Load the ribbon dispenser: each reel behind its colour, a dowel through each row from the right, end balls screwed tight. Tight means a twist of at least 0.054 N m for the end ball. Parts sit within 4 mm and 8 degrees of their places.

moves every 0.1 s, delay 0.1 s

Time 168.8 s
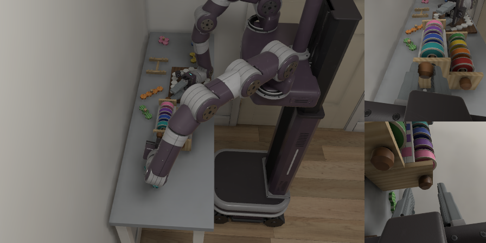C549 R488756506437496423508400499040e523690551 L476747445497535594596526493023e512673414

L504513499489497501500
L505516499485496502500
L505516500484497501500
L504511504488498501500
L503506508493499500500
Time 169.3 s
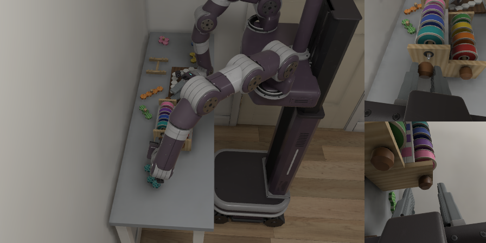C549 R488756506437496423508400499040e523690551 L477755445491554584596526493023e511665415

L502502507
L501499503499500500500
hold
hold
hold
L501499501
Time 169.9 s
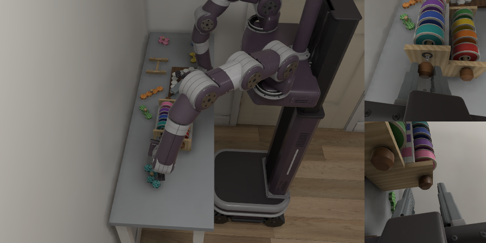C549 R488756506437496423508400499040e523690551 L478756446491556582596526493023e511664416

R497498497
R491498490500501501500
R487498486
R489498487
R493498492 L501499502
L502499504
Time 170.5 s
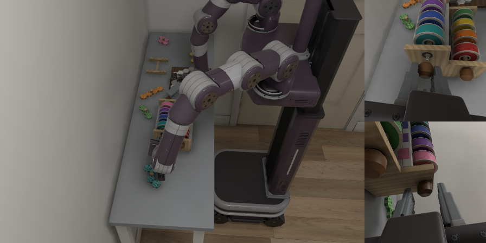C549 R482756500436495423509400499040e522690546 L477756446491556582596526493023e511664417

R501499500500500500479 L502499506
R501499501 L501499507
L501499507
L502499507
R501500501499500495500 L501499506500500503500
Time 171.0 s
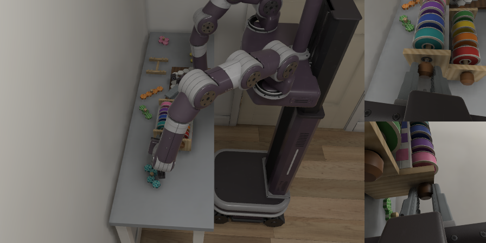C549 R482756500436496423509400498024e522690545 L478756449491556582596526493023e510663418

R501500501499500487500 L501498503501500509500
R501500500498500476500 L501498503501500515500
R501500499497500466500 L500498502502500521500
R501500499497500461500 L500498502502500524500
R501501499497499459500 L500499503503500525500
